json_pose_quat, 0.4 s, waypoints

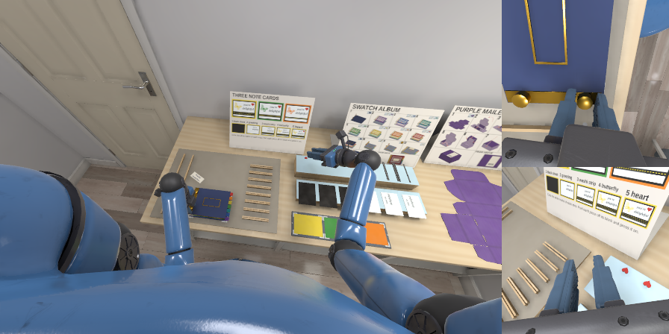R 630 -151 197, 46 67 -58, 78 -62 -10, 22. L 332 333 62, 0 0 -100, -100 9 0, 25. Base. Head 11 57. Camera 99 14 843, 53 11 -84, 20 -98 0
{"right": {"position": [0.630, -0.151, 0.197], "rotation": [0.237, -0.809, -0.366, -0.393], "gripper": 0.022}, "left": {"position": [0.332, 0.333, 0.062], "rotation": [0.000, 0.675, -0.738, -0.002], "gripper": 0.025}, "base": [0.000, 0.000, 0.000], "head": [0.199, 0.999]}

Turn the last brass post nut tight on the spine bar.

{"left": {"position": [0.333, 0.333, 0.062], "rotation": [0.001, 0.922, -0.388, -0.002]}, "head": [0.198, 0.999]}
